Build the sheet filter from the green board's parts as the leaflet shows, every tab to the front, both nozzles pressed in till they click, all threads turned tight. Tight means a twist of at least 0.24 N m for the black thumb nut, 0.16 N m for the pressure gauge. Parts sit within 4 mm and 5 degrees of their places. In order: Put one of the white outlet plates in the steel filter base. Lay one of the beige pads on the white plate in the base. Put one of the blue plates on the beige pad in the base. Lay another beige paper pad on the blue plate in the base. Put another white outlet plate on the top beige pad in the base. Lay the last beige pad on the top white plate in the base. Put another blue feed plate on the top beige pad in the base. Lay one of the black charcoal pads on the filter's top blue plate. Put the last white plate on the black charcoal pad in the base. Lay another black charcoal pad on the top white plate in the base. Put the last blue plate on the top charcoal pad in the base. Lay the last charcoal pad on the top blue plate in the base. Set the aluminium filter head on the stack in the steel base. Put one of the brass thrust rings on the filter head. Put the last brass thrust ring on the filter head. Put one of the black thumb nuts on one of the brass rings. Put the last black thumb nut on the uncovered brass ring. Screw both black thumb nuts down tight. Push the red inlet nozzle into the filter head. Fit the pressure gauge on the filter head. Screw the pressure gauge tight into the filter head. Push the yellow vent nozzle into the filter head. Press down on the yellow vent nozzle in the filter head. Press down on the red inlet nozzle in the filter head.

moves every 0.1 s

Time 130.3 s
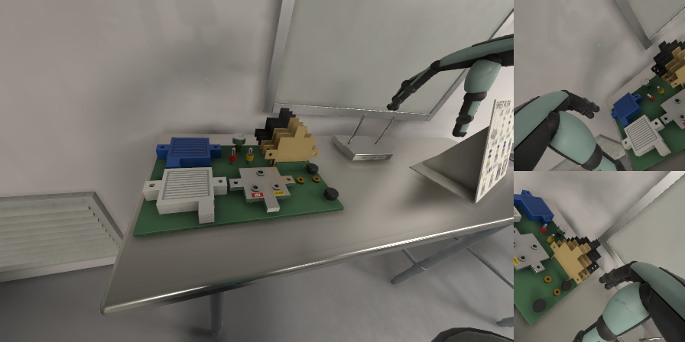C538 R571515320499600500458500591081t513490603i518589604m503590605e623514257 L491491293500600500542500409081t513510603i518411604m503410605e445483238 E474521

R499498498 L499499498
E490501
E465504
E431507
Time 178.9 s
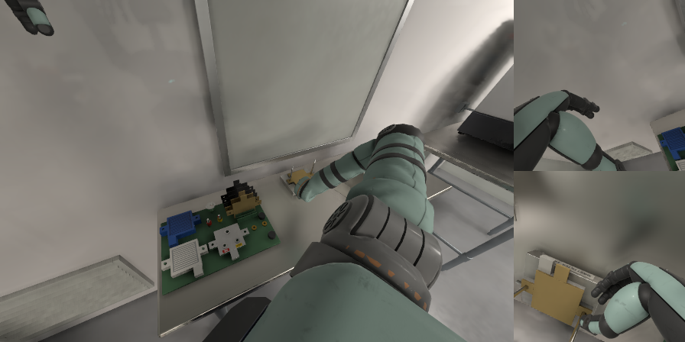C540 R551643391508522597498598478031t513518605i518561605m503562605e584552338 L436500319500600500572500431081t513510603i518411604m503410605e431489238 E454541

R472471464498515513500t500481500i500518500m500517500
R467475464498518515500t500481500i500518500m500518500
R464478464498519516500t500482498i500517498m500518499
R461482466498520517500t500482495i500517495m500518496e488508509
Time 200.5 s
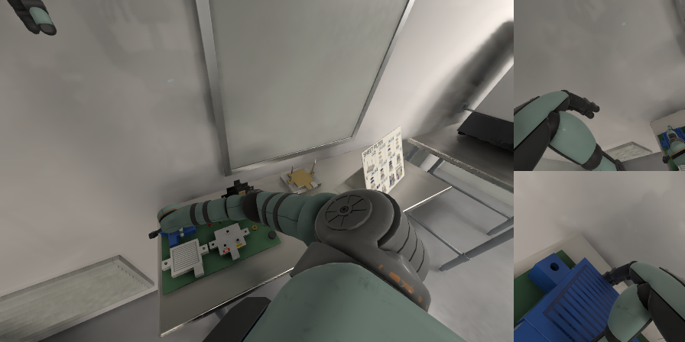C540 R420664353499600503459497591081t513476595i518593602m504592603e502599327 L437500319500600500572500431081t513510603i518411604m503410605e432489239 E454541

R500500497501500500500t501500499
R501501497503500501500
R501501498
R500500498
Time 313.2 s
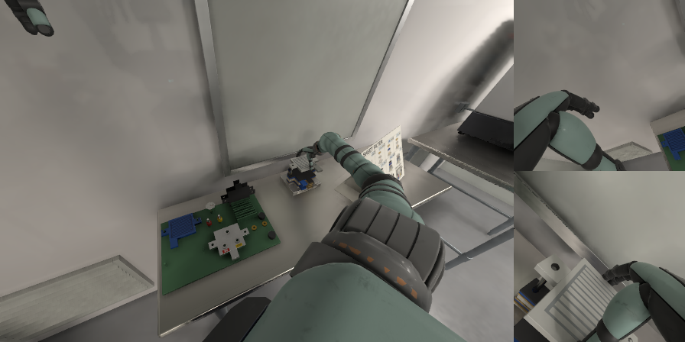C540 R560634422494600501460497592081t513483600i518594601m503594604e584585329 L436500319500600500572500431081t513510603i518411604m503410605e431489238 E454541

R500500499500500498500
R499504499501500497500
R499509498
R500514498
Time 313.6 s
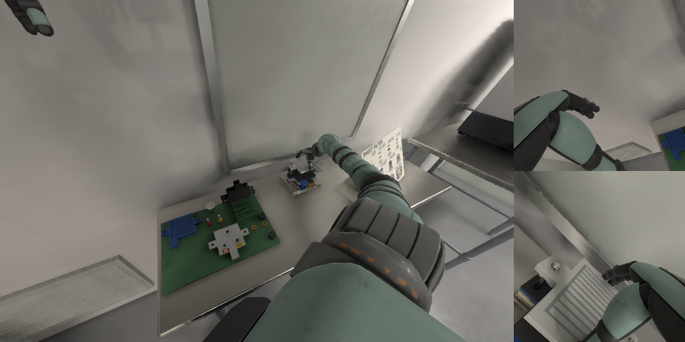C540 R560637423497600502460497592081t513483600i518594601m503594604e583586329 L436500319500600500572500431081t513510603i518411604m503410605e431489238 E454541

R500517498
R499518498
R499514499
R500510498
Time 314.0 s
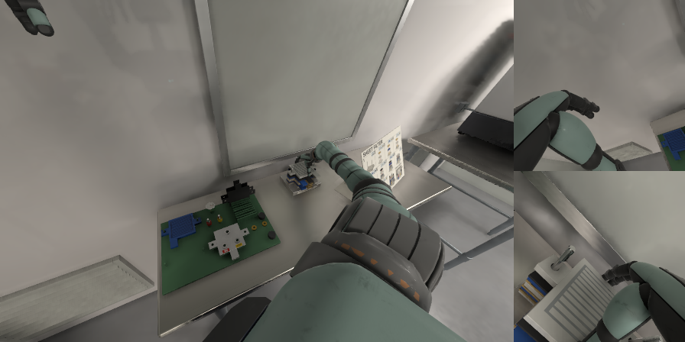C540 R560646423497600502460497592081t513482600i518593602m503593605e580590330 L436500319500600500572500431081t513510603i518411604m503410605e431489238 E454541

R500505498
R500502498t499518505i500483504m500487502
R500500498t499506502i500494502m500496501
Rt500499500i500501500m500501500
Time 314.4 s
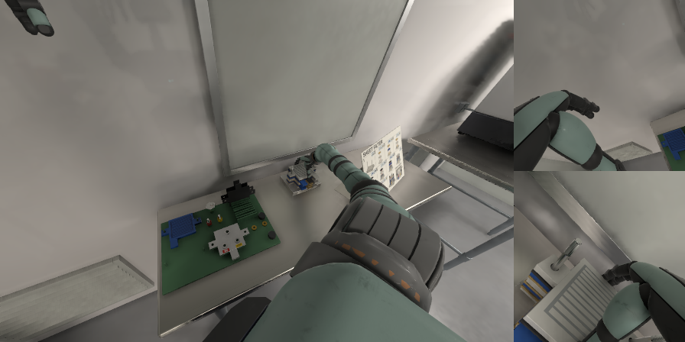C540 R560648423497600502460497592081t513482600i518594601m503594604e579591330 L436500319500600500572500431081t513510603i518411604m503410605e431489238 E454541

Rt500499499i500501499m500501499
Rt500499499i500501499m500501499
Rt498498498i500502498m500502498
Rt500496497i500505496m500507495
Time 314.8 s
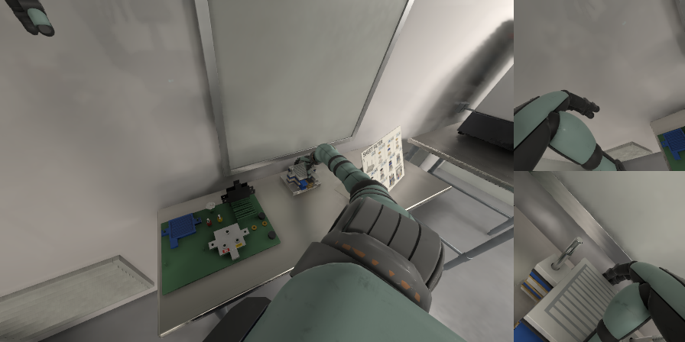C540 R560648423497600502460497592081t513479598i518596600m503596603e579591330 L436500319500600500572500431081t513510603i518411604m503410605e431489238 E454541

Rt501491493i500511492m500511492
Rt499494495i500508494m500509493
Rt500497497i500504498m500504496
Rt500501500
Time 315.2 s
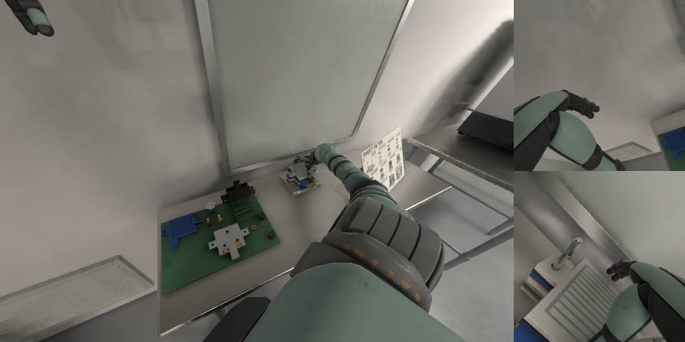C540 R560648423497600502460497592081t512472593i518605594m503606595e579591330 L436500319500600500572500431081t513510603i518411604m503410605e431489238 E454541

hold
hold
hold
R500492498
R500485498
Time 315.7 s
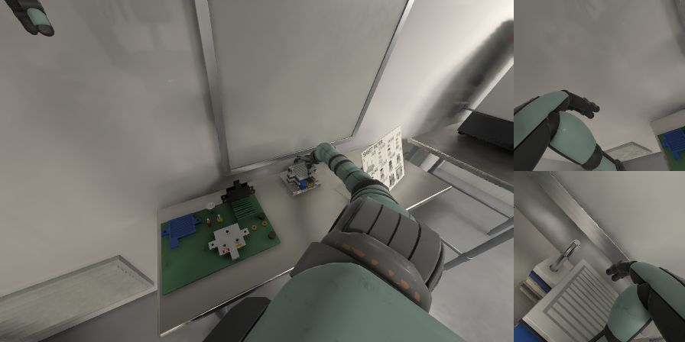C540 R560647423497600502460497592081t513473593i518605594m503606595e579590330 L436500319500600500572500431081t513510603i518411604m503410605e431489238 E454541

R500474498
R500463498500499500500t500502502i500496503m500497502
R498458495500497499500t500507505i500490506m500491506
R495459490499494498500t500511507i500486508m500488508
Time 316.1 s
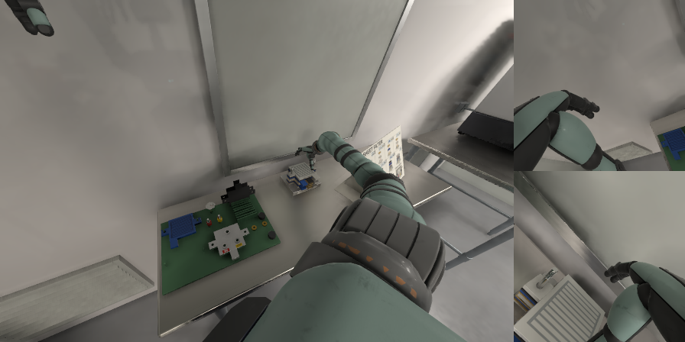C540 R560631422499600502457498590081t513477596i518599598m503600599e585584329 L436500319500600500572500431081t513510603i518411604m503410605e431489238 E454541

R486467479497484497500t500510506i500487507m500488507
R478476470496474495500t500507504i500489506m500488505
R473483467496469494500t500505502i500490503m500488502
R471489468495468494500t500504502i500491501m500489501
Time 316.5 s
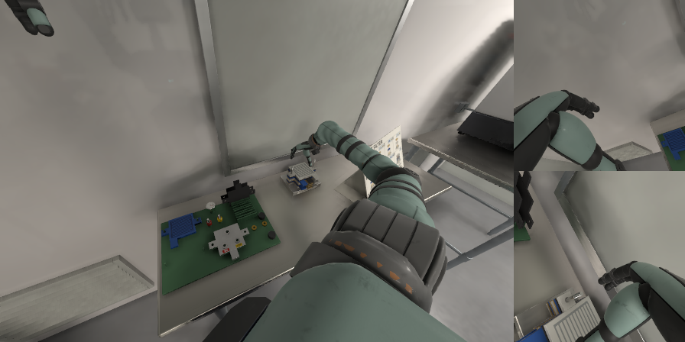C540 R550622410507600498427507568081t513487602i518584605m503585605e590578328 L436500319500600500572500431081t513510603i518411604m503410605e431489238 E454541

R471492470494468494500t500508503i500490500m500489500
R470494472495468494500t500510502i500488500m500487500
R469495474495469494500t500511501i500487500m500487500
R468496475495469494500t500508500i500487500m500488500
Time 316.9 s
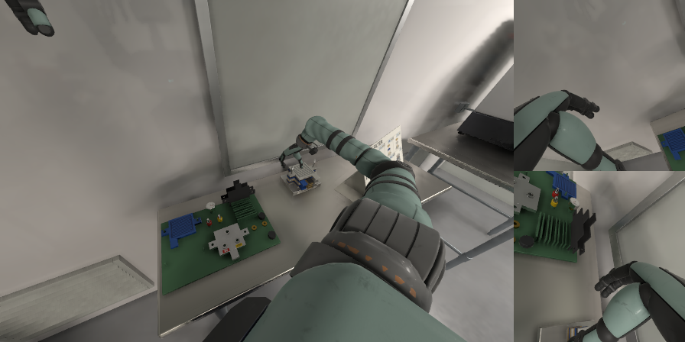C540 R537621398519598497405519526060t513498604i518570605m503570605e587575331 L436500319500600500572500431081t513510603i518411604m503410605e431489238 E454541

R467497476495468494500t500510500i500488500m500488500e480502516
R467498477495468494500t500513500i500488500m500488500
R466499479495469494500t500514500i500489500m500488500
R465499480495469494500t500512500i500495500m500495500
